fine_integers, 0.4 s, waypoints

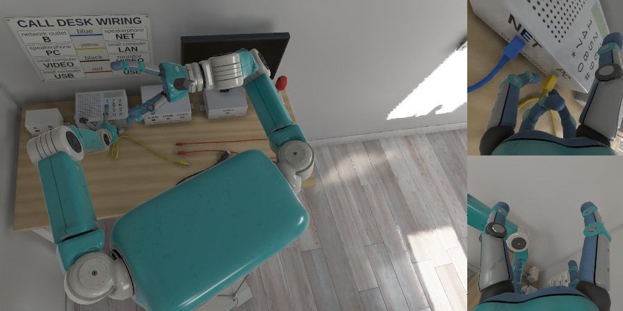R 304 51 630, 26 96 -7, 96 -27 -4, 126, tips 0 -73 123, 72 0 123, 0 72 123, -72 0 123. L 595 63 39, 55 -36 -76, 73 -24 64, 63, tips 0 93 111, 20 0 123, 0 17 79, -17 0 121. Base. Camera -116 159 1196, 30 -35 -89, -54 -83 15
30448,5109,62959,-14779,-10770,-13347,12610,0,-7255,12322,7237,0,12328,0,7237,12328,-7237,0,12328,59464,6324,3910,20377,13791,3578,6273,0,9325,11056,1955,0,12283,0,1712,7895,-1683,0,12064,0,0,0

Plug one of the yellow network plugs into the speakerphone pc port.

30476,5149,62976,-14789,-10770,-13340,12610,0,-7253,12323,7235,0,12329,0,7235,12329,-7235,0,12329,58587,6313,3878,21273,14824,4498,6249,0,9344,11041,1967,0,12280,0,1684,7872,-2127,0,12280,0,0,-1
